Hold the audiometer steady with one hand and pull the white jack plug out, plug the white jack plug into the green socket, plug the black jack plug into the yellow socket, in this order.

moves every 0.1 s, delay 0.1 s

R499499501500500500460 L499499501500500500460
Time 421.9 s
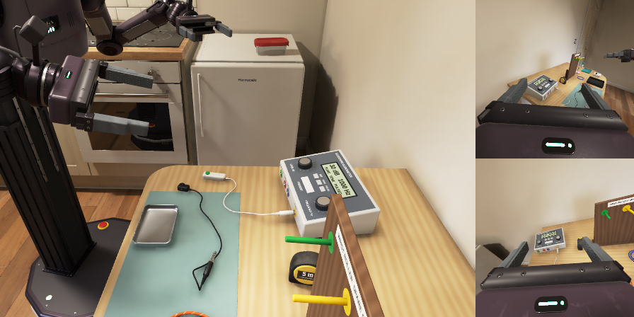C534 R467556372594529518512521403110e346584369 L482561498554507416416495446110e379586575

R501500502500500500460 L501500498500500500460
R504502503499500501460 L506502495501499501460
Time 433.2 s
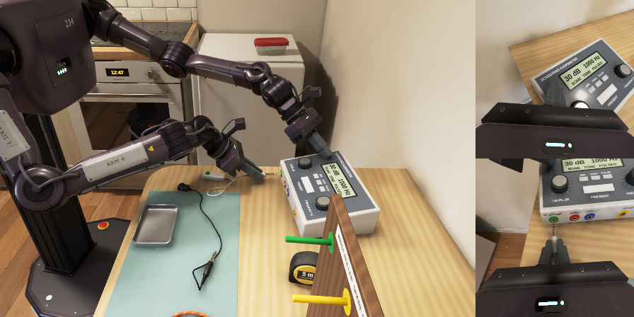C534 R517639436574567508511500401011e401610385 L562625439564563457444500417000e453583512

hold
L498506502
hold
R500500500
R503499500
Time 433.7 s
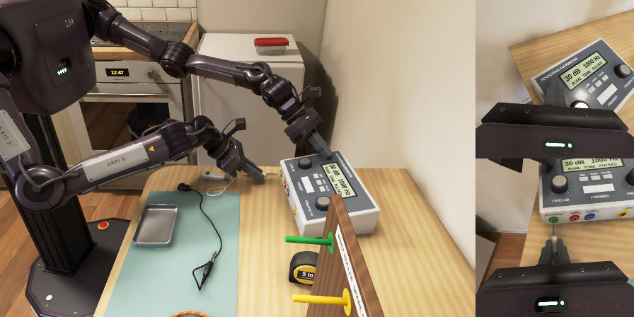C534 R517639436574567508511500401011e401610385 L562625439564563457444500417000e453584512

R506498501500501499500
R507498501
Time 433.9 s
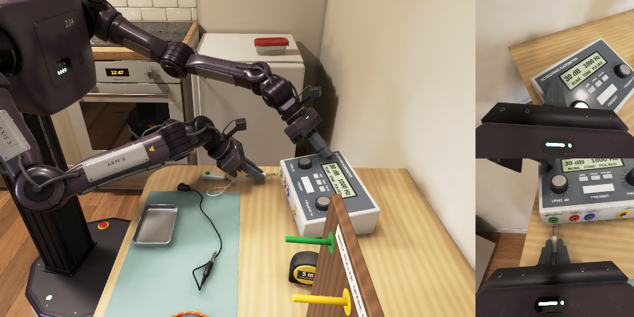C534 R518639436574567508511500401011e402609386 L562625439564563457444500417000e453584512

R507500501
R508500501
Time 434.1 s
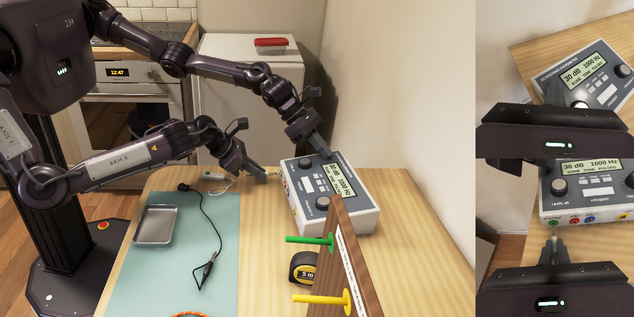C534 R519639436574567507510499401011e403609386 L562625439564563457444500417000e453584512

R509499501
R509499501
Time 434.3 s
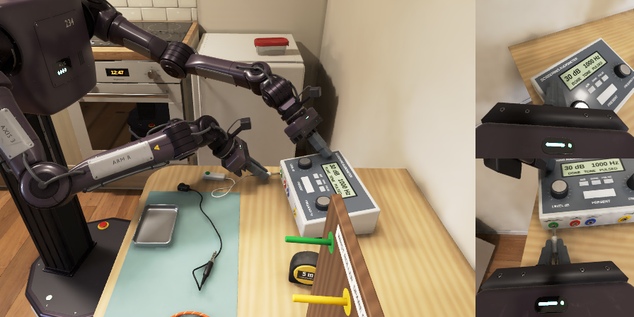C534 R521639437574567508510500401011e404608387 L562625439564563457444500417000e453584512

R509499501
R509500501
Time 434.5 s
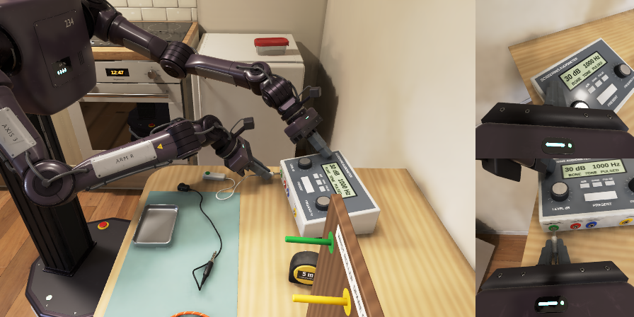C534 R523639437574567508511499401011e406608388 L562625439564563457444500417000e453583512

R508500501 L498506501
R510500501
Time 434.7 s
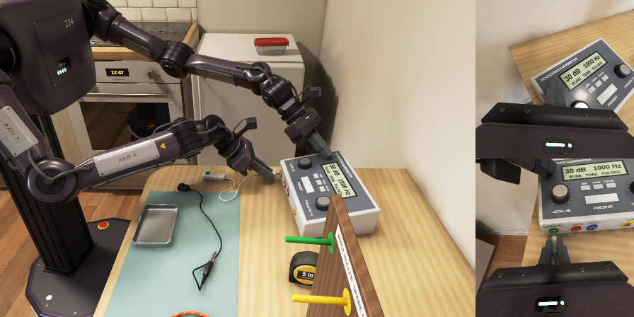C534 R524639437574567507511499401011e406607389 L562625439564563457444500417000e453583512

R511500501
R511500501
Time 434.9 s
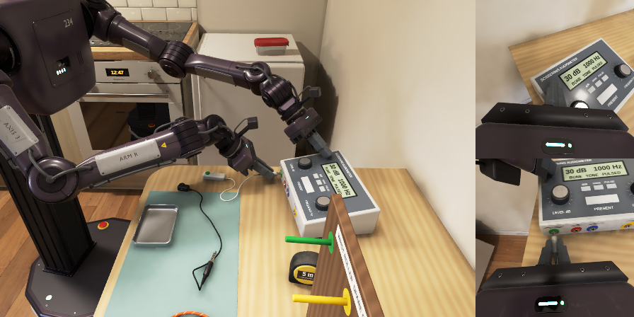C534 R526639437574567508511499401011e408607390 L562625439564563457444500417000e453583512

R509500501
hold
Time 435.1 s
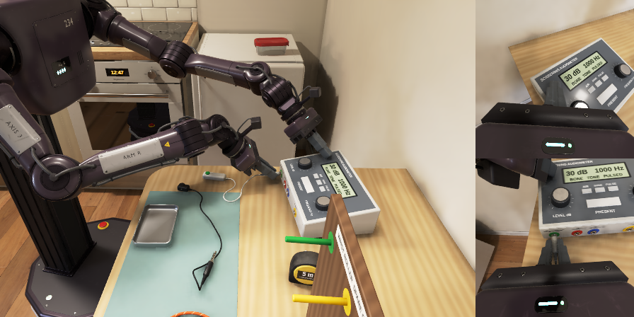C534 R527639437574567507511499401011e408606390 L562625439564563457444500417000e453583511

R506499500
hold
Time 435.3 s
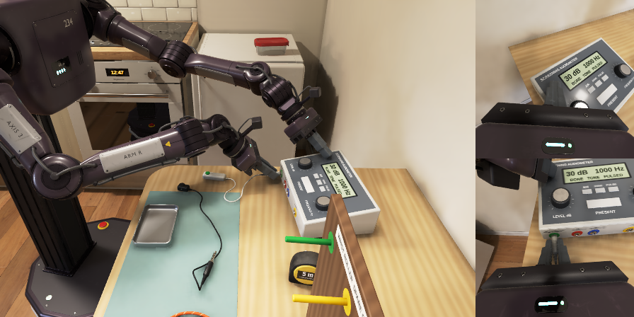C534 R527639437574567507511499401011e409606390 L562625439564563457444501417000e453583511

hold
R502500500
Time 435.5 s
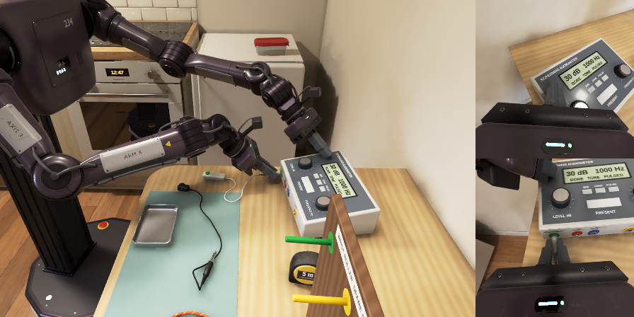C534 R527639437574567507511499401011e409606390 L562625439564563457444500417000e453583511

R499500500e496503501
R498500500 L498506502
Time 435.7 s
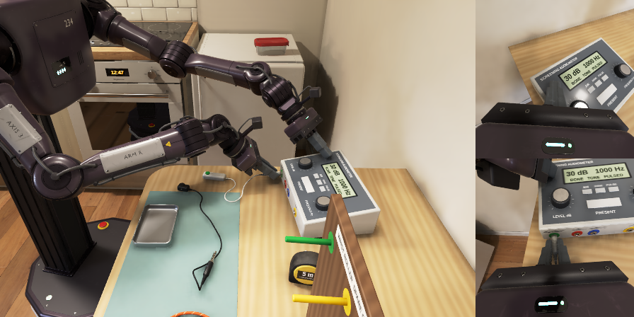C534 R527639437574567507511499401011e408607390 L562625439564563457444500417000e453583512

hold
hold
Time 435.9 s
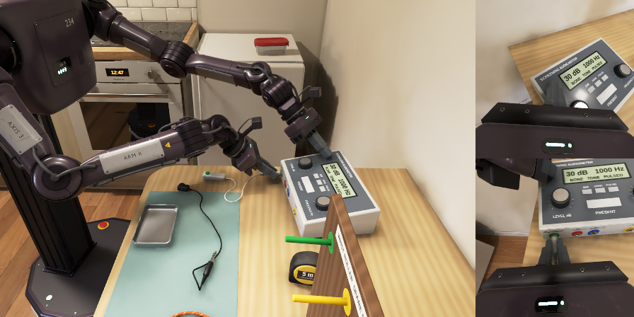C534 R527639437574567507511499401011e408607391 L562625439564563457444500417000e453583512

R498500500500500500519
hold
hold
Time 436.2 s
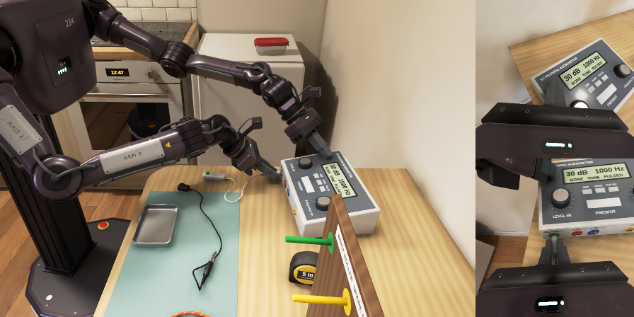C534 R527639437574567507511499401011e408607391 L562625439564563457444500417000e453583512

hold
hold
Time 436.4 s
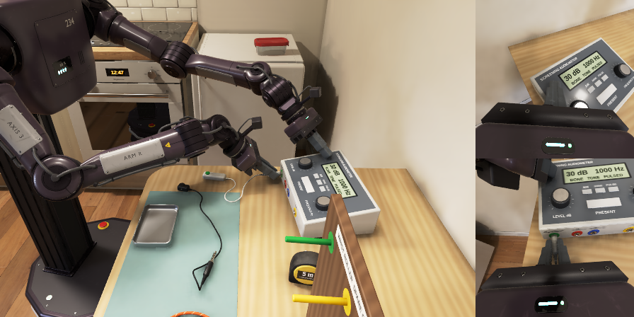C534 R527639437574567507511499401026e408607390 L562625439564563457444500417000e453583512

hold
hold
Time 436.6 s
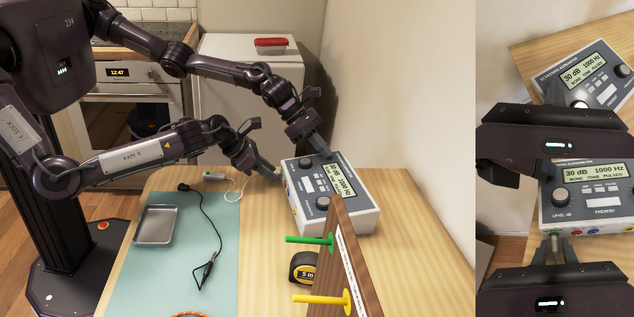C534 R526639437574567507510499401030e407607390 L562625439564563457444500417000e453583512

hold
R500499500
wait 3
R498495500500500500504
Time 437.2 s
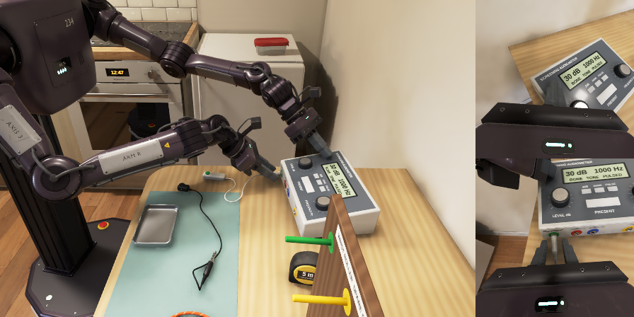C534 R526639437574567507511499401030e407607390 L562625439564563457444500417000e453583512

R495489500
R491482498
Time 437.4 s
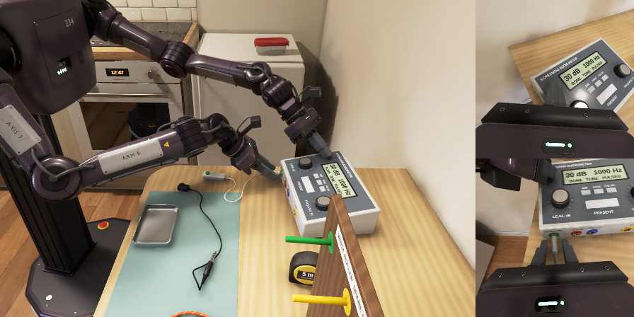C534 R526637437574567508511500401030e407607390 L562625439564563457444500417000e453583512

R488478495
R486480488500497500500
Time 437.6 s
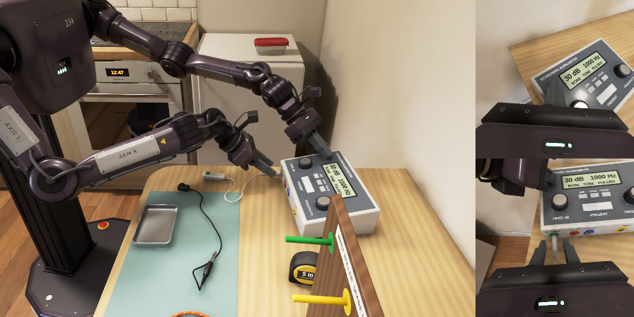C534 R523632436574567508511500401034e406608389 L562625439564563457444500417000e453583512

R484486478500494500500
R482493468501492500500
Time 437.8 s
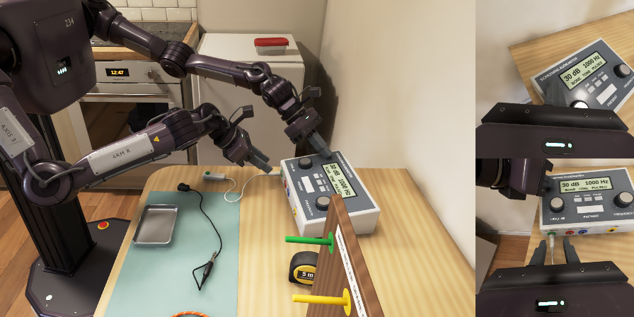C534 R519629432574567511515499401034e403608386 L562625439564563456444500417000e453583512

R480498461501491499500e477502478
R478500456500490499500e476499476
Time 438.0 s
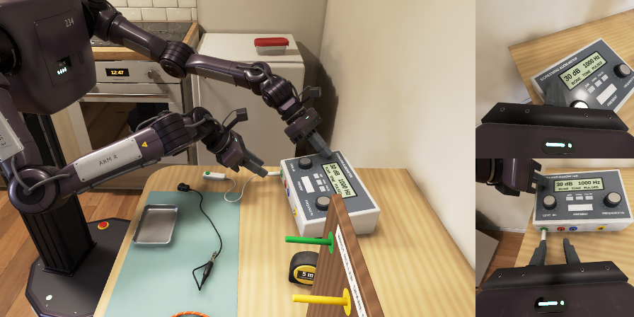C534 R515628423573566516521500402034e397609380 L562625439564563457444500417000e453583512

R478500454500489500500e477495474
R477500453500489500500
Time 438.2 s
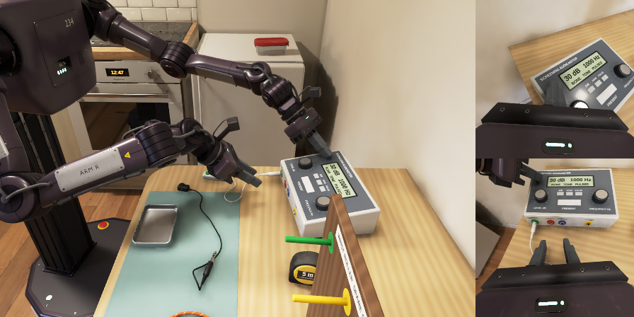C534 R510628413572566522529500404034e392608375 L562625439564563457444500417000e453583512

R477501454501489500500
R477500454501489500500
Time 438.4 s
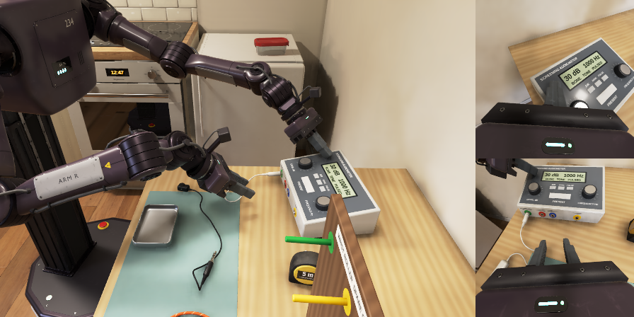C534 R504628400570565530539500408034e386605368 L562625439564563457444500417000e453583512

R477500453500488500500
R477500454500487499500e486485481
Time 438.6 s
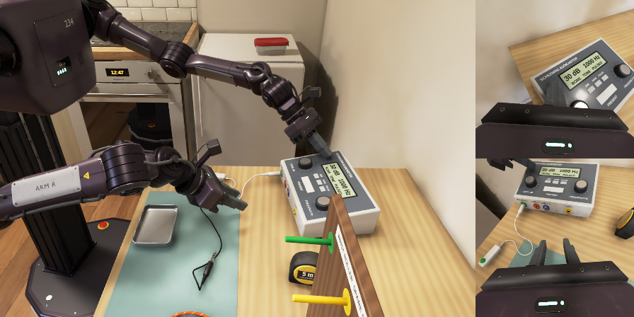C534 R500628392568565534545500411034e382602363 L562625439564563457444500417000e453583512

R476501455501487499500e490485485
R477501456500489500500e492483485
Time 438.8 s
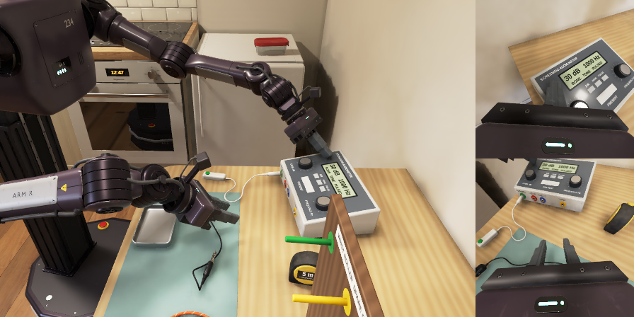C534 R495629382564564542554500416034e378599359 L562625439564563457444500417000e453583512

R478501457500491500500
R480503462500492500500e496479485
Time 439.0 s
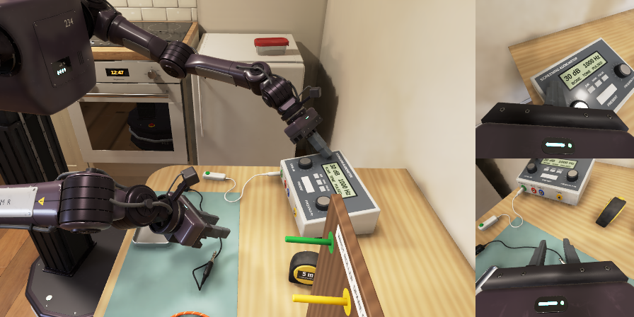C534 R490629372561564546560500420034e376595356 L562625439564563457444500417000e453584512

R483503468500493500500e498475485
R487502475500494500500e501477488
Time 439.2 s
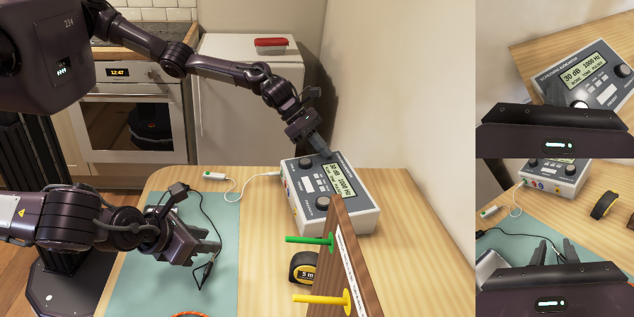C534 R487630365559564549564500423034e375589352 L562625439564563457444500417000e453583512

R491501482500496500500e503483492
R494501489500498500500e503489495
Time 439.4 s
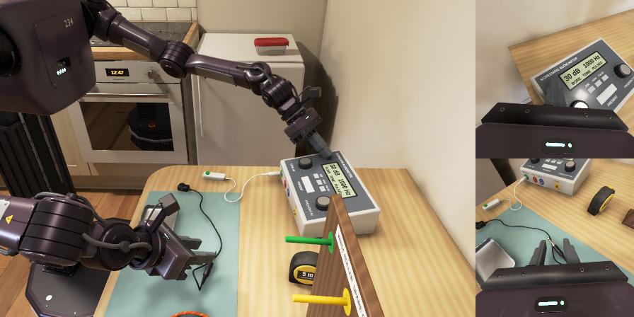C534 R484630359557564552567500426034e375585350 L562625439564563457444500417000e453583512

R496500495500499500500e503493497
R498500498e503497499
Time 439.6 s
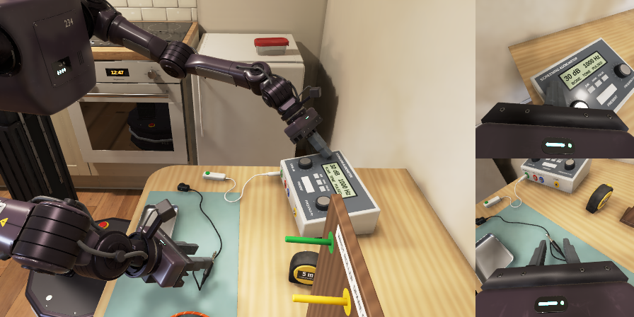C534 R484630358557564552568500426034e375584349 L562625439564563457444500417000e453583512

R499500500
hold
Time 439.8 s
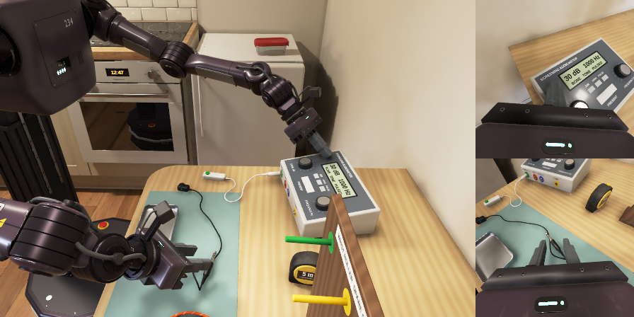C534 R484630358557564552568500426034e375583349 L562625439564563457444500417000e453583512

R499499501500499500500
hold
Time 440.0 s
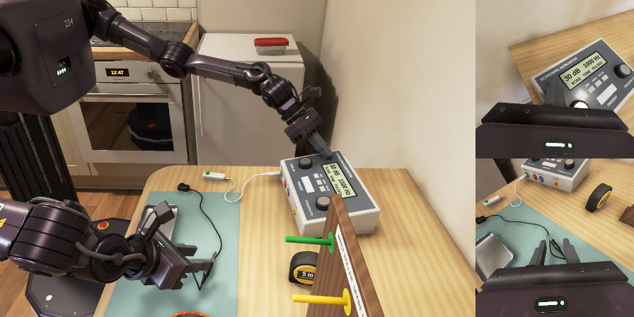C534 R483630358556564552568500427034e375583349 L562625439564563457444500417000e453583512

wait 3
R500499502
hold
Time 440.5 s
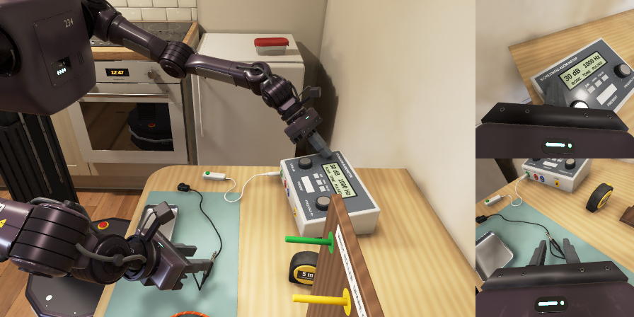C534 R483630358556564553568500427034e375583349 L562625439564563457444500417000e453583512

hold
hold
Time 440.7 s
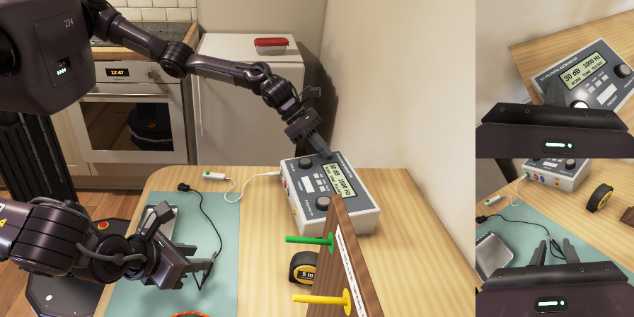C534 R484630358556564553568500427034e375583349 L562625439564563457444500417000e453583512

R501504503499498500489
R504509504499495500500e515497502
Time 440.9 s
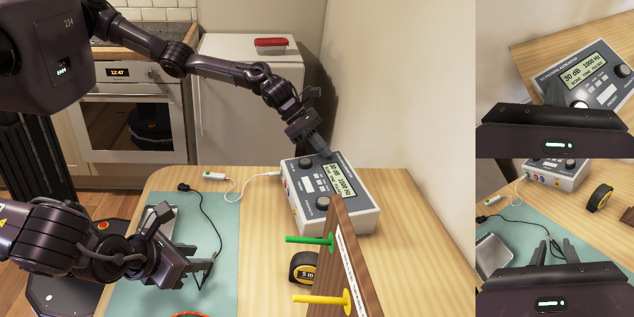C534 R484631358556564553569500428034e376583350 L562625439564563457444500417000e453583512

R506513506500493500500e524494502
R507515506500492500500e529493505
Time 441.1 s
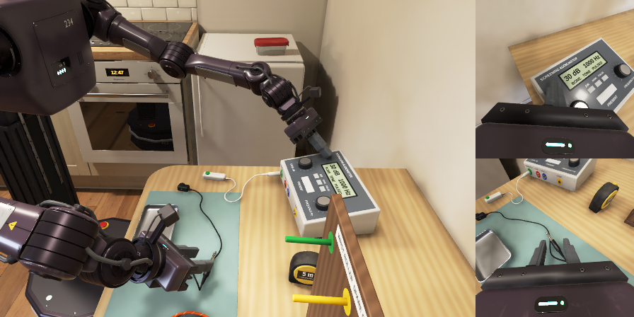C534 R485634360553564556573500432034e381582350 L562625439564563457444500417000e453584512

R505513505499493500500e524494505
R503509503e516497503
